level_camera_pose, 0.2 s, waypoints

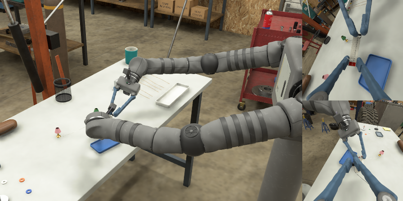R -133 723 1133, -40 52 -76, -91 -26 31, 6. L -201 777 1089, -17 61 78, 71 62 -33, 24. Camera 829, 2 50 86, 100 -3 0
R467681533460552424409474531006 L450694522483561578571562467024

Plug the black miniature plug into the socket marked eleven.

R464681533457541420416449519004 L450694522484560578570563466000
